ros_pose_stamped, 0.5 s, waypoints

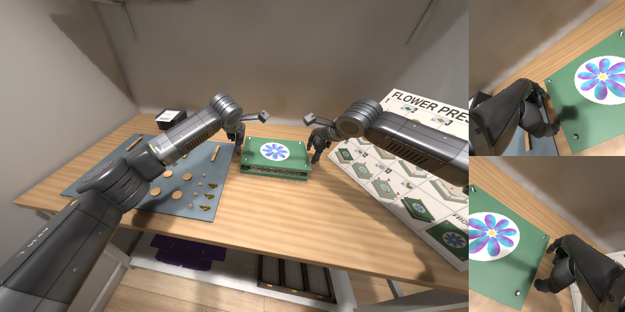R 627 -285 63, -1 7 -100, 99 -16 -2, 42, tips 15 7 125, 15 86 126, 6 43 74, -10 40 66, -21 39 59. L 670 -24 61, -3 -7 -100, -99 16 2, 42, tips 15 -8 124, 15 -86 125, 6 -43 74, -10 -40 66, -22 -39 60. Base. Head 0 30. Camera 181 -2 434, 76 0 -65, 0 -100 0
right_pose: {position: {x: 0.6267, y: -0.2855, z: 0.0627}, orientation: {x: -0.762, y: -0.646, z: -0.018, w: 0.030}}
right_gripper: {position: 0.0423}
right_thumb: {thumb_x: 0.0147, thumb_y: 0.0075, thumb_z: 0.1245}
right_index: {index_x: 0.0152, index_y: 0.0862, index_z: 0.1255}
right_middle: {middle_x: 0.0061, middle_y: 0.0433, middle_z: 0.0744}
right_ring: {ring_x: -0.0097, ring_y: 0.0405, ring_z: 0.0657}
right_little: {little_x: -0.0214, little_y: 0.0388, little_z: 0.0594}
left_pose: {position: {x: 0.6704, y: -0.0238, z: 0.0607}, orientation: {x: 0.647, y: -0.761, z: 0.017, w: 0.035}}
left_gripper: {position: 0.0421}
left_thumb: {thumb_x: 0.0149, thumb_y: -0.0076, thumb_z: 0.1240}
left_index: {index_x: 0.0148, index_y: -0.0860, index_z: 0.1252}
left_middle: {middle_x: 0.0061, middle_y: -0.0435, middle_z: 0.0742}
left_ring: {ring_x: -0.0098, ring_y: -0.0403, ring_z: 0.0659}
left_little: {little_x: -0.0217, little_y: -0.0389, little_z: 0.0596}
base: {forward: 0.0000, left: 0.0000, turn_left: 0.000}
head: {pan: 0.001, tilt: 0.517}

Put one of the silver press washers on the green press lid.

right_pose: {position: {x: 0.6265, y: -0.2864, z: 0.1006}, orientation: {x: -0.763, y: -0.646, z: -0.018, w: 0.030}}
right_gripper: {position: 0.0427}
right_thumb: {thumb_x: 0.0149, thumb_y: 0.0071, thumb_z: 0.1245}
right_index: {index_x: 0.0154, index_y: 0.0865, index_z: 0.1256}
right_middle: {middle_x: 0.0061, middle_y: 0.0433, middle_z: 0.0745}
right_ring: {ring_x: -0.0098, ring_y: 0.0405, ring_z: 0.0658}
right_little: {little_x: -0.0212, little_y: 0.0388, little_z: 0.0595}
left_pose: {position: {x: 0.6697, y: -0.0237, z: 0.1001}, orientation: {x: 0.647, y: -0.762, z: 0.017, w: 0.035}}
left_gripper: {position: 0.0420}
left_thumb: {thumb_x: 0.0151, thumb_y: -0.0074, thumb_z: 0.1239}
left_index: {index_x: 0.0149, index_y: -0.0863, index_z: 0.1249}
left_middle: {middle_x: 0.0061, middle_y: -0.0435, middle_z: 0.0747}
left_ring: {ring_x: -0.0105, ring_y: -0.0404, ring_z: 0.0658}
left_little: {little_x: -0.0214, little_y: -0.0388, little_z: 0.0590}
base: {forward: 0.0000, left: 0.0001, turn_left: 0.000}
